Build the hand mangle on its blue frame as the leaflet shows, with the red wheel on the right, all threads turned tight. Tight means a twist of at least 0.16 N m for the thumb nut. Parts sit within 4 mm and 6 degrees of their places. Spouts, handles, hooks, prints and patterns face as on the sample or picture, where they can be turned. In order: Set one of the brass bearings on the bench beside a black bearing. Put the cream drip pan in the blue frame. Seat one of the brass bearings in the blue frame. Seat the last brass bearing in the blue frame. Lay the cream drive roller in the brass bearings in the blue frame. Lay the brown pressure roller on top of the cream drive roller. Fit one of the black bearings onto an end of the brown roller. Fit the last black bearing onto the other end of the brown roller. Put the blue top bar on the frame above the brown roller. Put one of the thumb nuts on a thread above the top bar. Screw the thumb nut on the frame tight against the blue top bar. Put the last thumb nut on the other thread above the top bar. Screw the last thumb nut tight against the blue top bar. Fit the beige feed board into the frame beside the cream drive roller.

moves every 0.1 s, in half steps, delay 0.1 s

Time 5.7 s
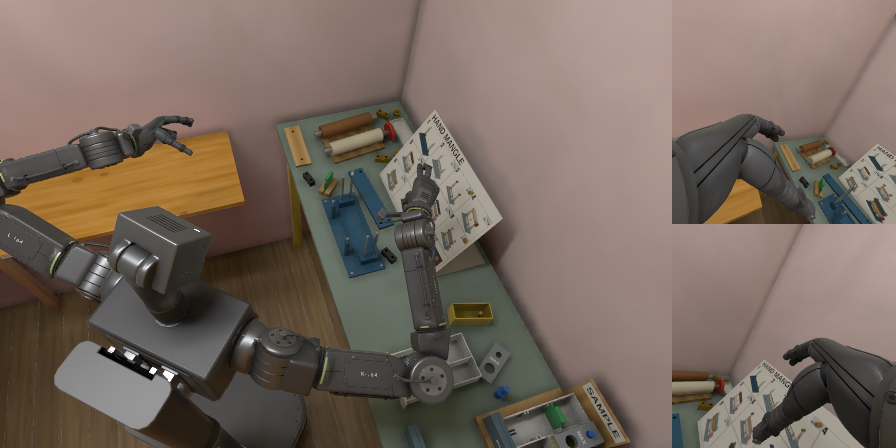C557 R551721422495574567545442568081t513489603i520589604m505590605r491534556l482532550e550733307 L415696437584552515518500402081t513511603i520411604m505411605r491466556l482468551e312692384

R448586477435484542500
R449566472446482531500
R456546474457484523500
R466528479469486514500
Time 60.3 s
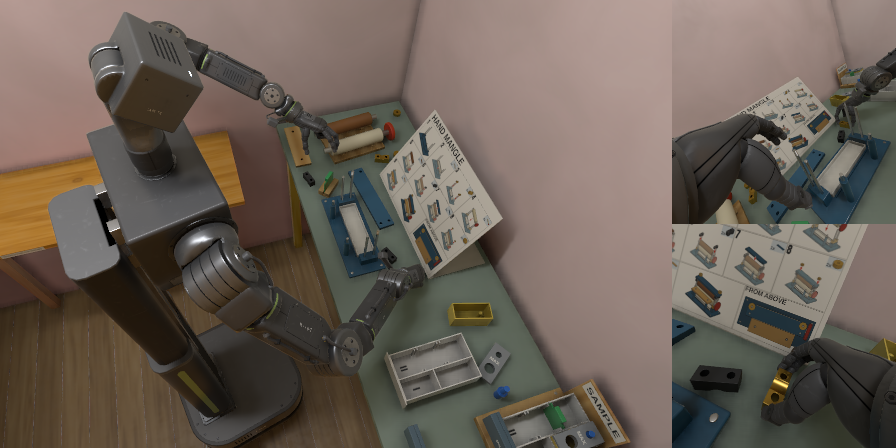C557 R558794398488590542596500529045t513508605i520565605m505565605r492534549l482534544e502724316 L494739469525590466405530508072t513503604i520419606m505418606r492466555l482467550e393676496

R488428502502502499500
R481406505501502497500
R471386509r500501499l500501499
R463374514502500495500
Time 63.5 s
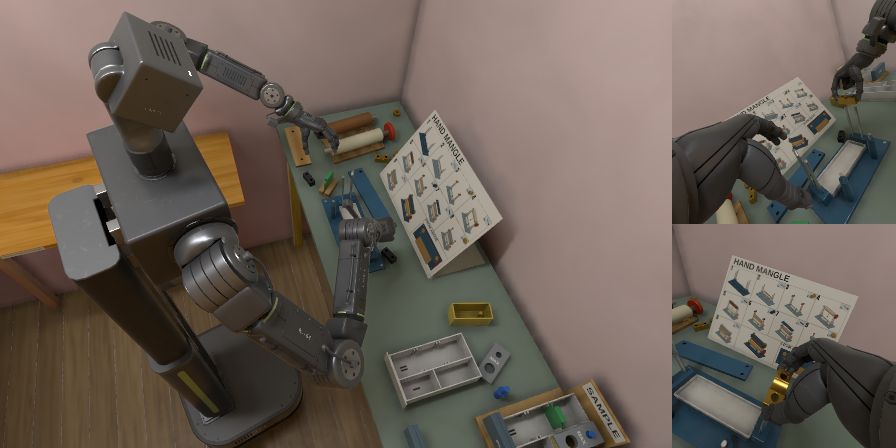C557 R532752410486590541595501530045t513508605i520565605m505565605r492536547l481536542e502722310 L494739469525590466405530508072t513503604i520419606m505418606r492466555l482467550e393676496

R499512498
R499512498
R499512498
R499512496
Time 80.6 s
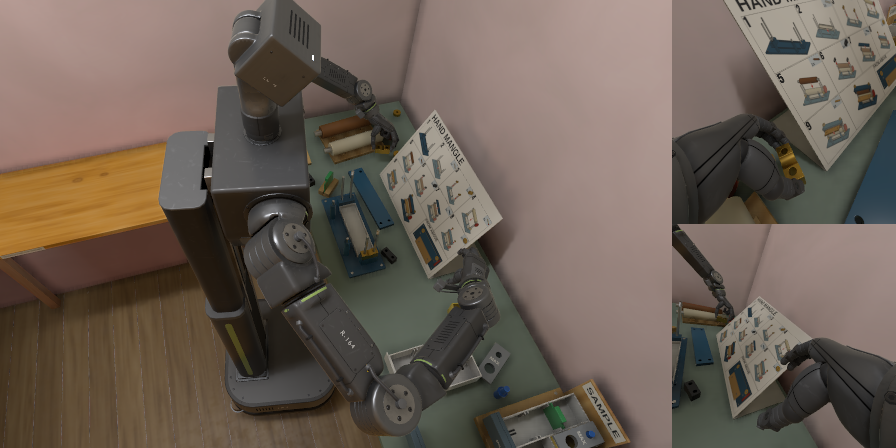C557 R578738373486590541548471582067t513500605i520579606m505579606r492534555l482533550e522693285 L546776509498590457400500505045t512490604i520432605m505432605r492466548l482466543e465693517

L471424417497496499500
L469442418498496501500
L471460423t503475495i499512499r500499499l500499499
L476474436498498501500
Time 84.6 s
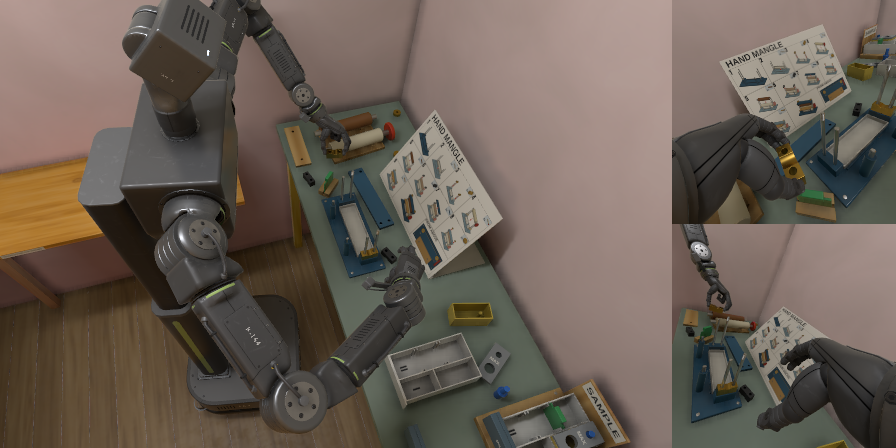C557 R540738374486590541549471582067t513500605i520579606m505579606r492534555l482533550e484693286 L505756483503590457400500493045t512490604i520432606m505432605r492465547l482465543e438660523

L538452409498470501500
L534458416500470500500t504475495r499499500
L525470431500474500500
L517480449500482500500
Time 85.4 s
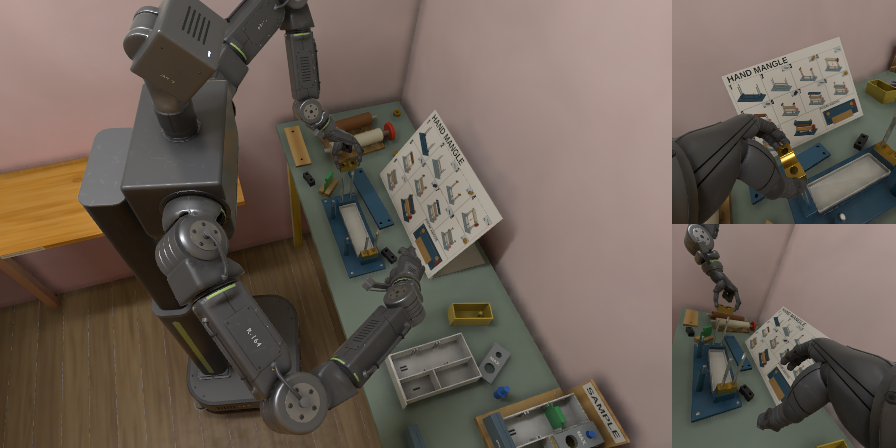C557 R541738374486590541549470582067t513500605i520579606m505579606r492534555l482533550e484692286 L514747463513590458404500471045t514490605i520432606m505433605r491464547l482465543e470645510

hold
hold
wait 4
Lt500475495m500512498
L498498501
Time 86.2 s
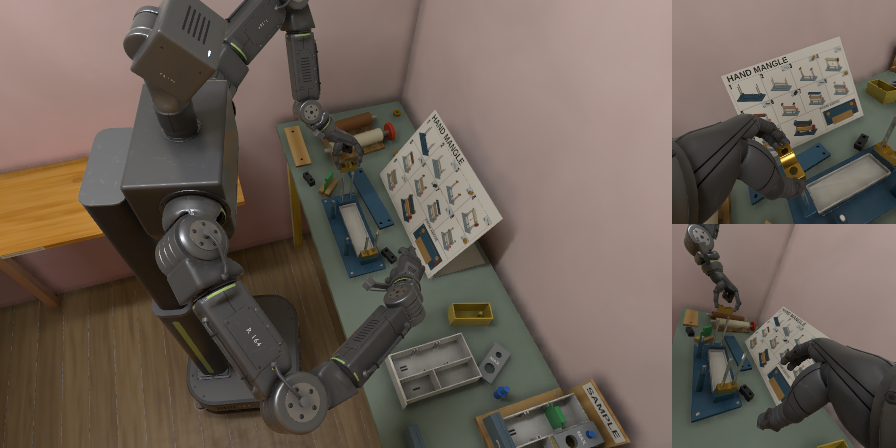C557 R541738374486590541549470582067t513500605i520579606m505579606r492534555l482533550e484693286 L514748463513590458404500471045t513490604i519432606m505433605r491464547l482465543e470645510

hold
hold
L498488501
L498476501
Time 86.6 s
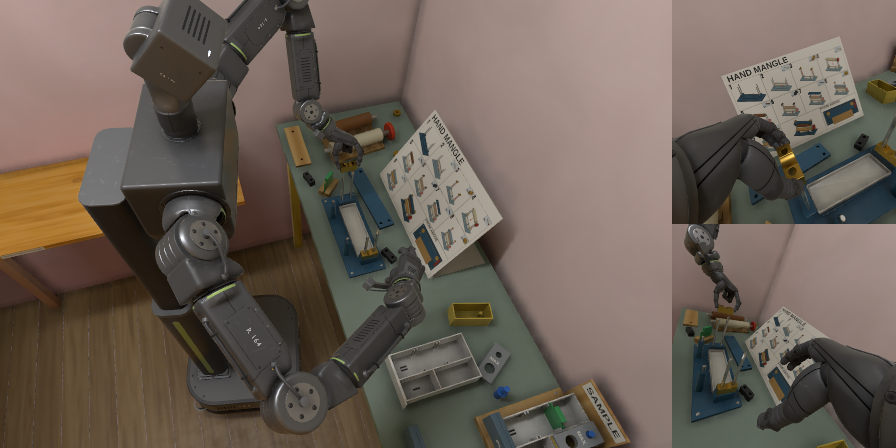C557 R541738374486590541549470582067t513500605i520579606m505579606r492534555l482533550e484693286 L514748463513590458404500471045t511489604i519432606m505432606r491464547l482465543e470645510

L498458501
L497444499
L497444499t503475495i500512498
L497452499
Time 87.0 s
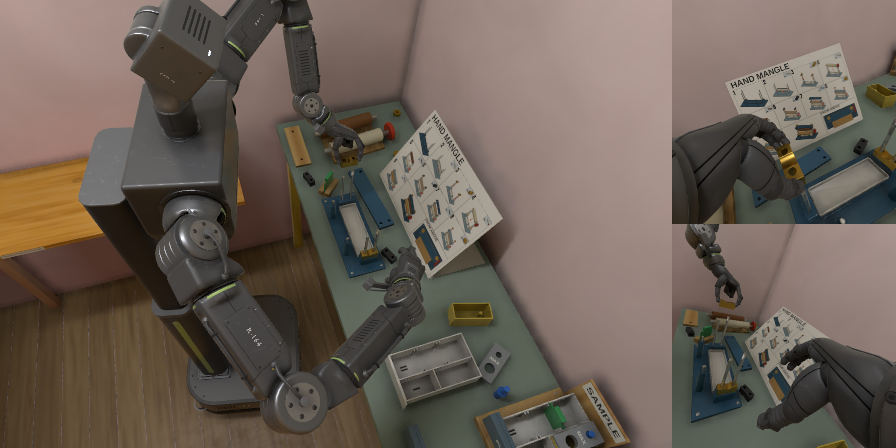C557 R541738374486590541549470582067t513500605i520579606m505579606r492534555l482533550e484693286 L514741463513590458404500471045t511489604i520432606m505432606r491464547l482465543e468640509

L497468499
hold
hold
hold
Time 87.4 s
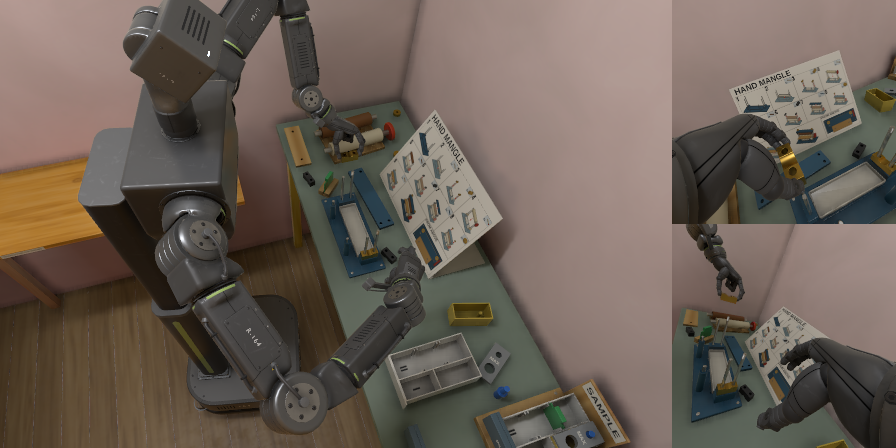C557 R541738374486590541549470582067t513500605i520579606m505579606r492534555l482533550e484693286 L514737463513590458404500471045t511489604i520433605m505432606r491464547l482465543e466635508

hold
L493496494497504499500t504475495m499513497
L489492487492508497500e490504508
L481488477485518495500e475510518
L473484469479526495500e453524533
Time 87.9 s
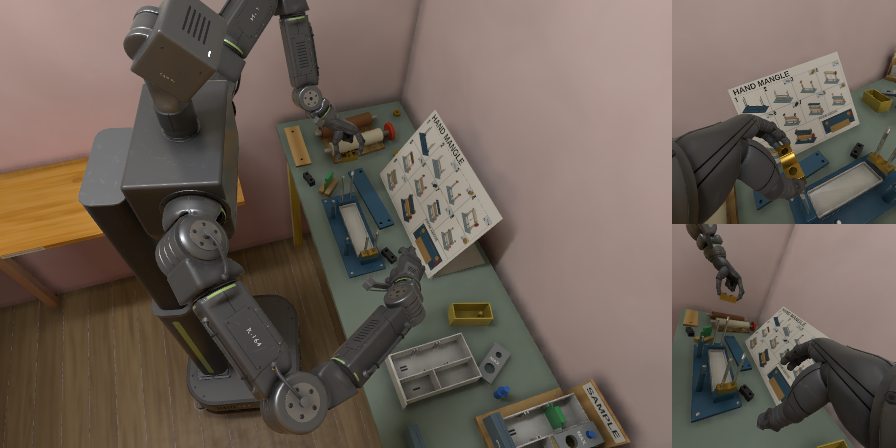C557 R541738374486590541549470582067t513500605i520579606m505579606r492534555l482533550e484692286 L514736463513589457404500473045t513490604i520432605m505432606r491464547l482465543e465635509

L467480463474532493500
L465478458471536492500
L461478455469538491500
L461478453469538491500
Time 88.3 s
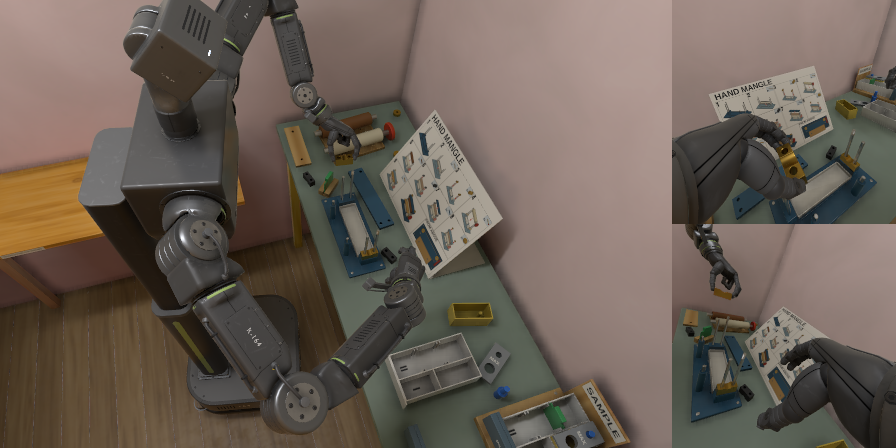C557 R541738374486590541549470582067t513500605i520579606m505579606r492534555l482533550e484692286 L510734458509584446401501485045t513490604i520432605m505433606r491464547l482465543e455640516

L461478455469538492500
L466480455471536492500
L473484463476528494500
L484492476486516497500
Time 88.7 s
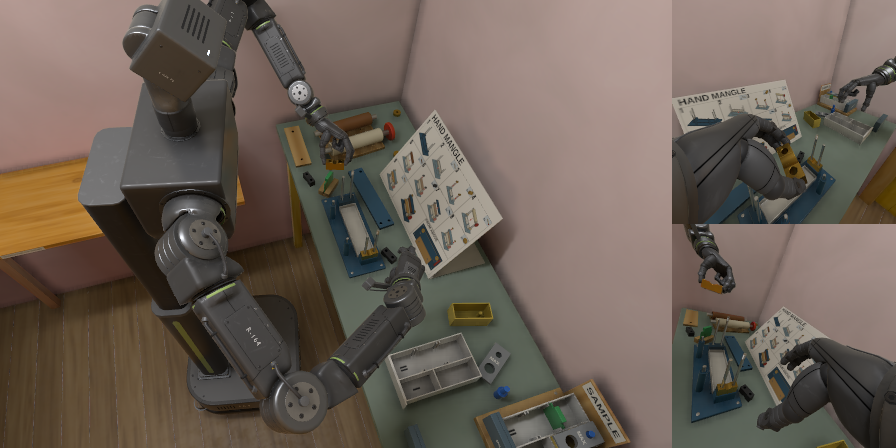C557 R541738374486590541549470582067t513500605i520579606m505579606r492534555l482533550e484692286 L503730450498572431400505507045t513490604i520432605m505433606r491464547l482465543e436657523

L503504501500498500500
L517512523514482503500e565426490
L526520535523472504500e620370473
L531522537527468505500
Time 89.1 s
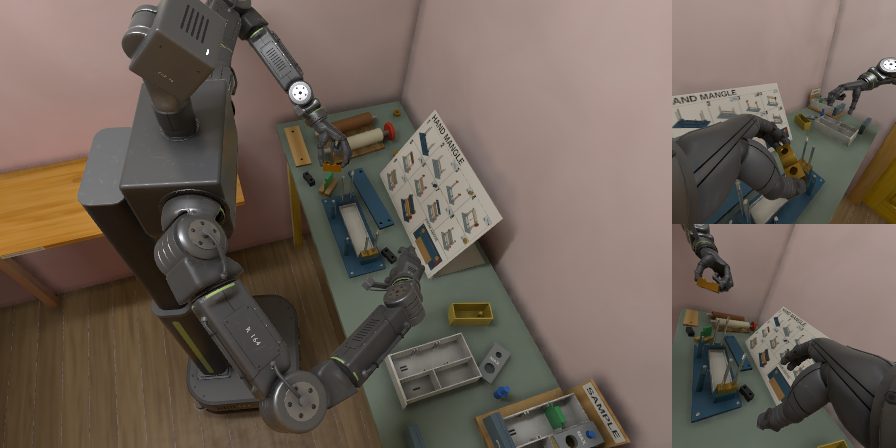C557 R540738374486590541549470582067t513500605i520579606m505579606r492534555l482533550e484692286 L503730449497570429401505509045t513490604i520432605m505433606r491464547l482465543e433662524

L533524537528466506500
L536526540531464508500
L534528545533462507500
L532526544532464505500e600456436
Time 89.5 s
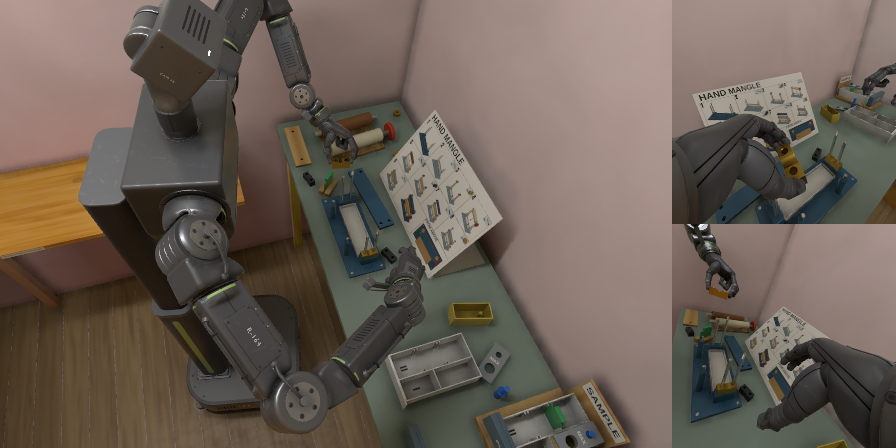C557 R541738374486590541549471582067t513500605i520579606m505579606r492534555l482533550e484693286 L509734456506580440400502492045t513490604i520432605m505433606r491464547l482465543e455642516

L525522538527470505500
L517514528520478503500t501475494i498512498
L509508518
hold
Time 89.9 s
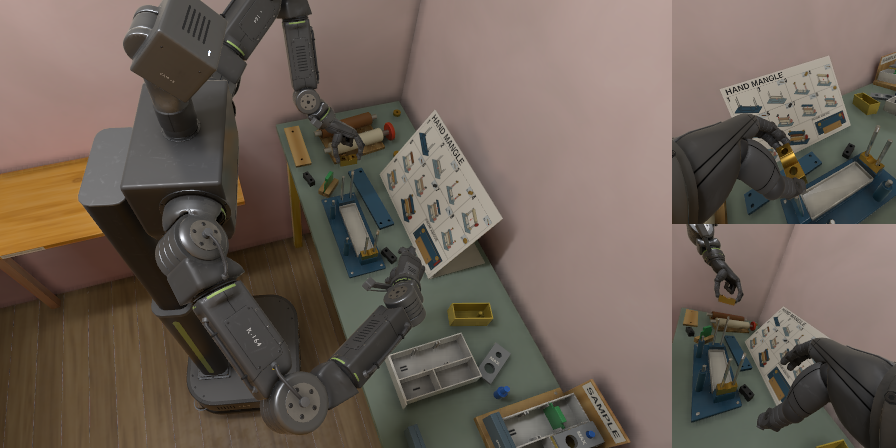C557 R541738374486590541549470582067t513500605i520579606m505579606r492534555l482533550e484692286 L514739462513588454403501475045t513490604i520432605m505433606r491464547l482465543e468636508

hold
hold
hold
L498500501
R497510499e503514501 L498510501e501510497
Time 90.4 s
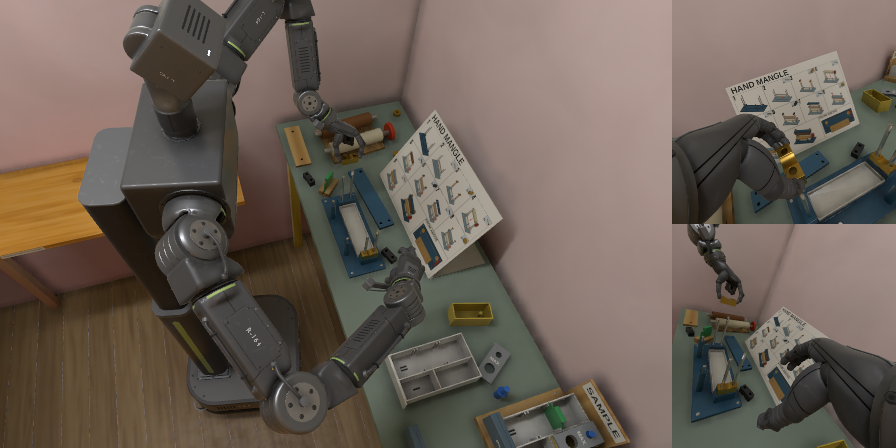C557 R541738374486590541549470582067t513500605i520579606m505579606r492534555l482533550e484692286 L514739463514589457404502473045t513490604i519432605m505433606r491464547l482465543e470636506

R497526499e503530501 L497524499e501526497
R498540501e503544501 L497540499e501542497
R498546501e503550501 L497546499e501548497
R498540501e501544502 L498540501e502542499
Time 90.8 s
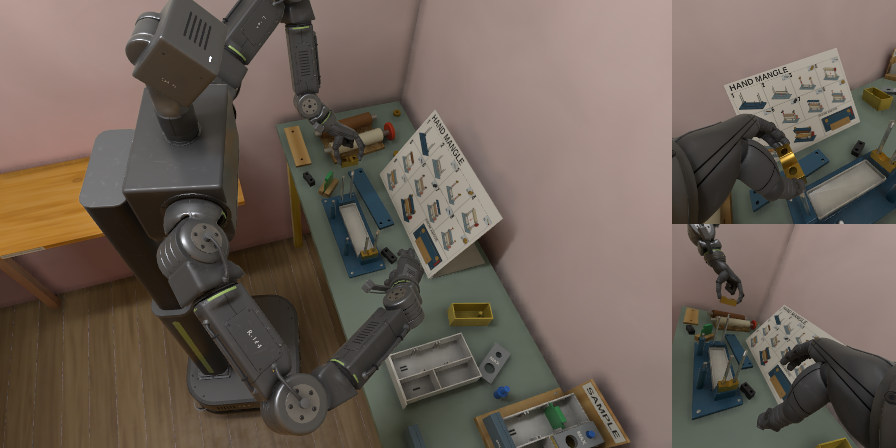C557 R541742374486590541549470582067t513500605i520579606m505579606r492534555l482533550e484696286 L514743463514589457404502473045t513490604i519432605m505433606r491464547l482465543e470639506

L498524501t500475495m501512496e500526500
Le502512499
L497502499
hold
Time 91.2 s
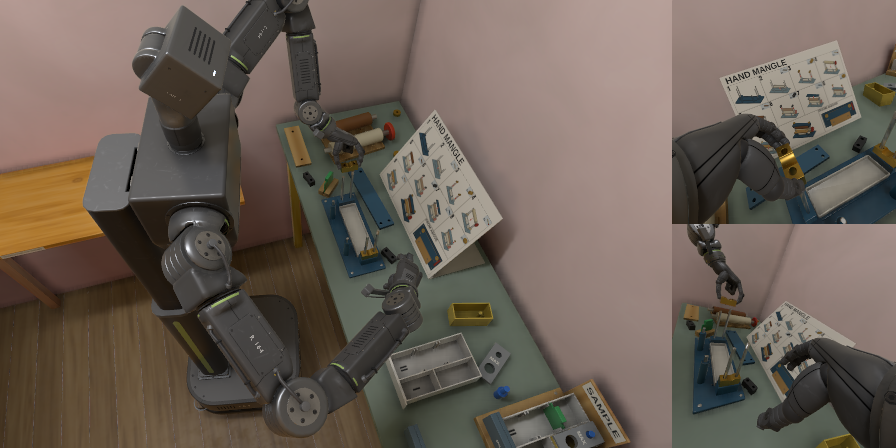C557 R541747374486590541549470582067t513500605i520579606m505579606r492534555l482533550e484701286 L515748463514589457404502473045t511490604i519433605m506432605r491464547l482465543e470644506

hold
Lt503475495
R497500499 L497500499500498500500
L497504499501498502500
L497506499501496504500
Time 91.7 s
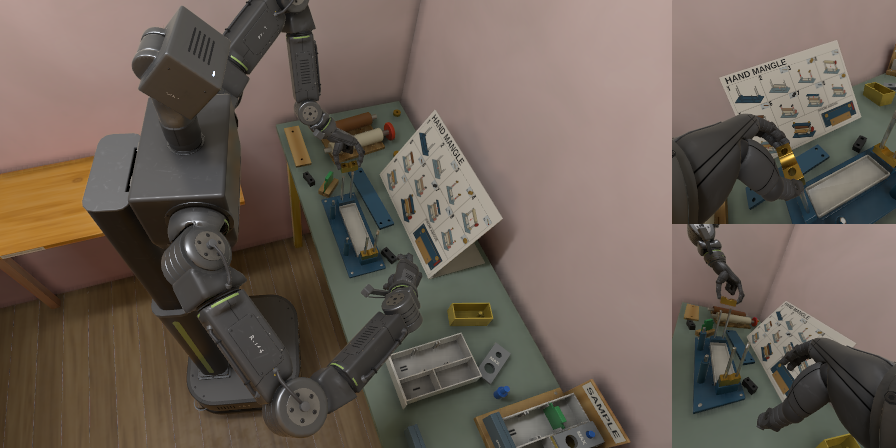C557 R541747374486590541549470582067t513500605i520579606m505579606r492534555l482533550e484701286 L515748463514589457404502473045t511490604i519433605m506432605r491464547l482465543e471644506

L497510497501496504500t504475495
L497512497501496504500
L497512497
L497512499
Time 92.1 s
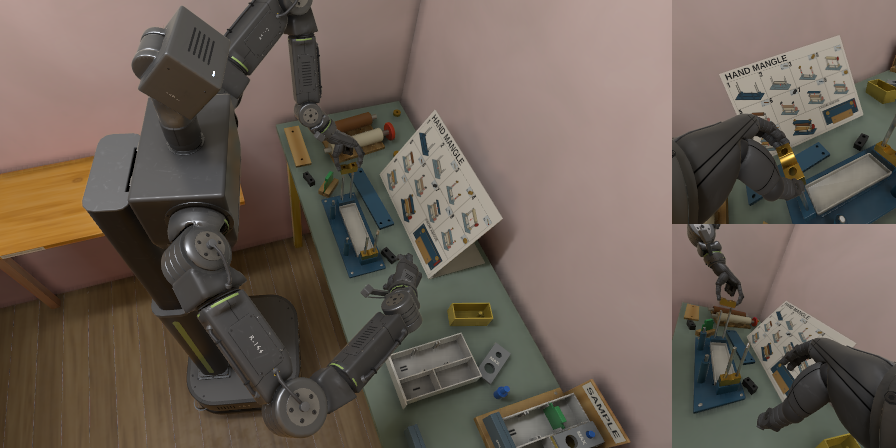C557 R540747374486590541549470582067t513500605i520579606m505579606r492534555l482533550e484701286 L515749463513590457404500471045t511490604i519433605m506433605r491464547l482465543e473645505

L497512499
L498512501
L498512501
L498512501
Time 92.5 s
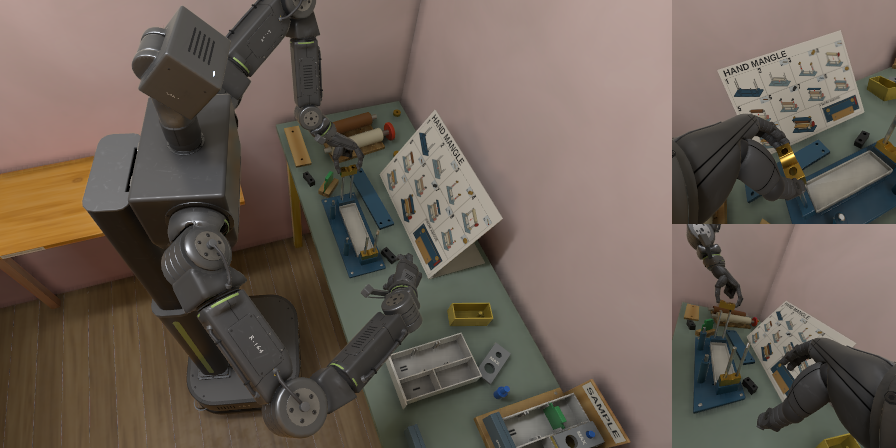C557 R541747374486590541549470582067t513500605i520579606m505579606r492534555l482533550e484701286 L514752463512590458405499470045t512490604i519433605m506433605r491464547l482465543e474647504

L497512499
L497512499
L497512499
L498512501
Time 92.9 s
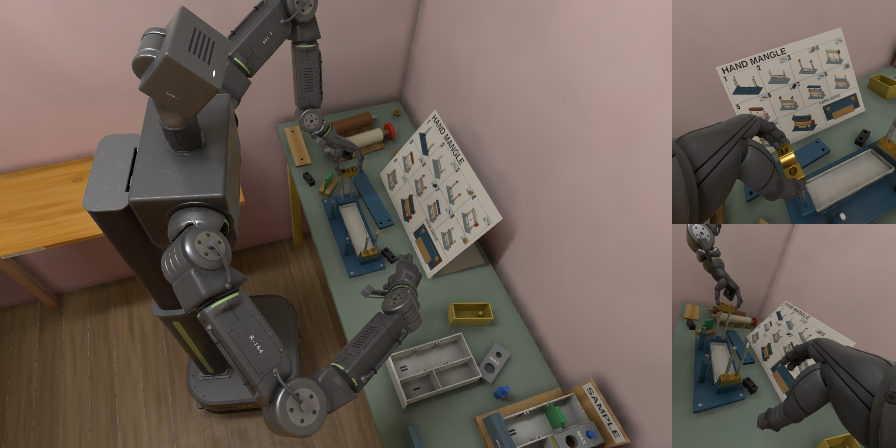C557 R541747374486590541549470582067t513500605i520579606m505579606r492534555l482533550e484701286 L515754463513590458405500470045t512490604i519433605m506433605r491464547l482465543e475649505

L498510501
L498508501
L497504499
hold
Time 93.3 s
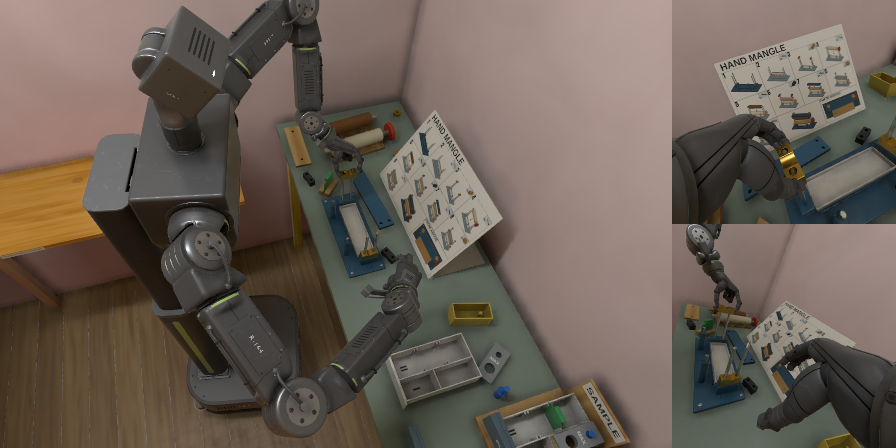C557 R541747374486590541549470582067t513500605i520579606m505579606r492534555l482533550e484701286 L515756463512590458405499470045t512490604i519433605m506433605r491464547l482465543e476651505

hold
hold
R497504499 L497502499
R497514499e503516501 L498514501e500516500
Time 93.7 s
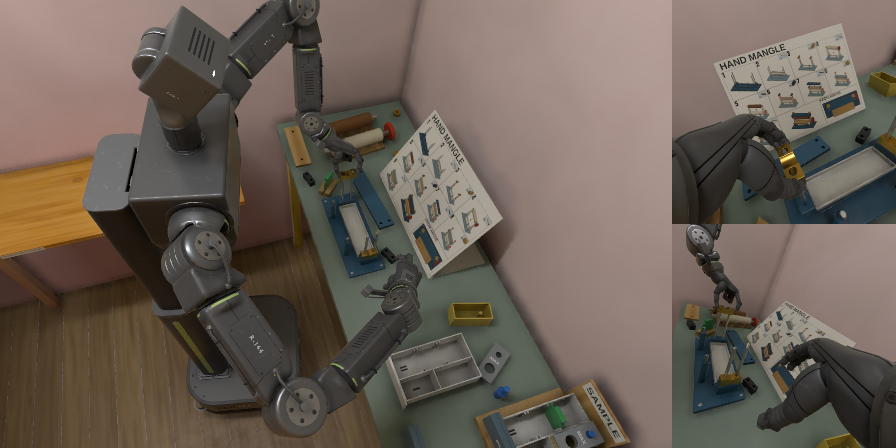C557 R541747374486590541549470582067t513500605i520579606m505579606r492534555l482533550e484701286 L515757463513590458405499470045t512490604i519433605m506433605r491464547l482465543e476651505

R498532501e503534501 L498530501e500534500
R498548501e503550503 L497548499e500552500
R498562501e501560504 L497562499e504566500
R497562499e501562504 L497562499e504566500
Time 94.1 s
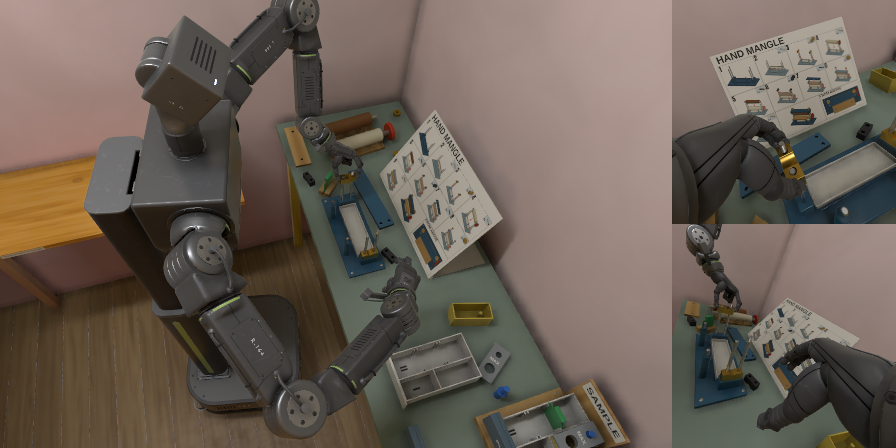C557 R541753374486590541549470582067t513500605i520579606m505579606r492534555l482533550e484705286 L515762463513590458405499470045t512490604i519433605m506433605r491464547l482465543e476656505

R497558499e501560502 L497558499e504560499
R497556499e501558502 L498556501e502558499
R497554499e503556501 L497554499t504474495i500512499m498512497e502556499
R497556499e503558501 L497556499e502558499
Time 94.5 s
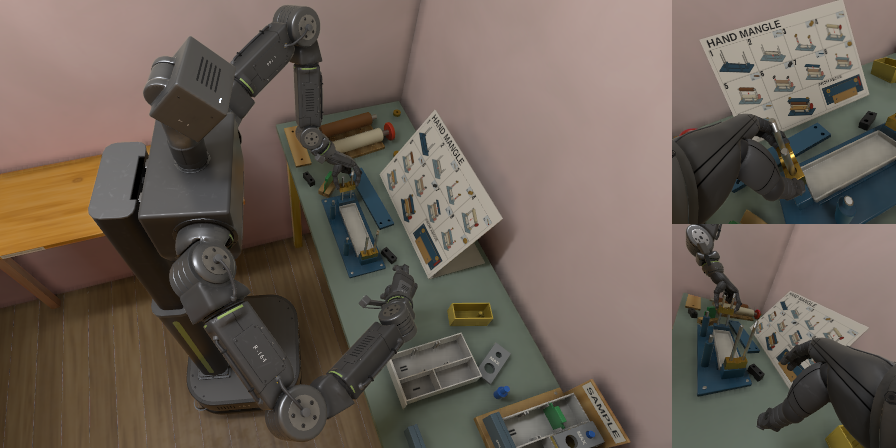C557 R541761374486590541549470582067t513500605i520579606m505579606r492534555l482533550e484715286 L514771463513590458404499470045t512490604i519433605m506433605r491464547l482465543e476666505

R498558501e503560501 L497556499e502558499
R498556501e503560501 L497554499e501556497
R497546499e502556499 L497546499e497548497
R497530499 L497530499e496532500
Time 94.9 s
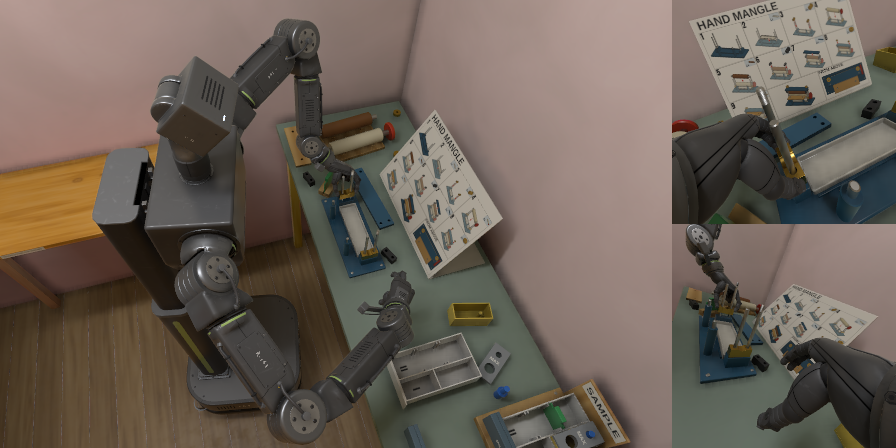C557 R541772374486590541549470582067t513500605i520579606m505579606r492534555l482533550e484724286 L514781463513590458404499470045t513490604i520432606m504433605r491464547l482465543e476675505

hold
hold
Lt502475495
hold
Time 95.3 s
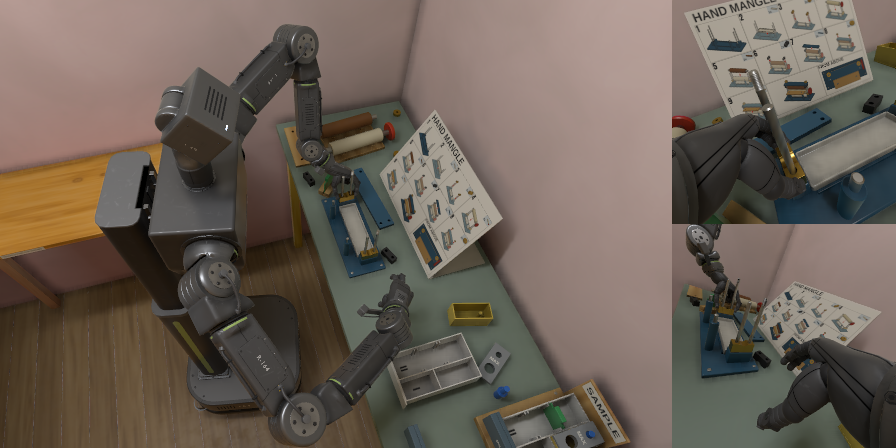C557 R540774374486590541549470582067t513500605i520579606m505579606r492534555l482533550e484729286 L514784463513590458404499470045t513489604i520432606m504433605r491464547l482465543e476679505

hold
Lt501476495i499512498m501512497
L499500498t501488499i500506499m500506499
Lt501500500i500499500m499500500
Lt501501500m499499500
